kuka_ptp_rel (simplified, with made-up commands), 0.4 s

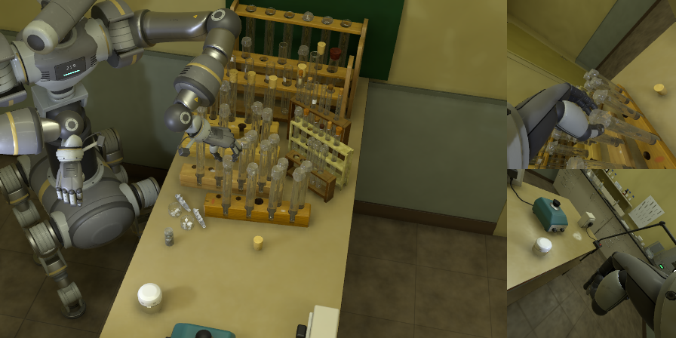R joints 124 44 -104 129 -123 97 -71, 570 -150 241, 4 -7 -100, 90 -43 7, 0, tips 18 37 67, 15 39 104, 5 36 63, -9 34 55, -19 32 51. L joints 134 39 -123 109 67 -101 119, 623 263 236, -6 24 -97, -55 -82 -17, 24, tips 13 -21 104, 19 -57 105, 5 -56 105, -8 -36 47, -18 -35 43. Torso joints 191. Camera 1750 -446 1501, -58 41 -70, 55 83 3

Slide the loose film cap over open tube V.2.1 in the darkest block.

L: PTP_REL {A1 0.00, A2 4.30, A3 1.84, A4 1.46, A5 0.11, A6 3.84, A7 0.02}
L: GRIP(8.8)
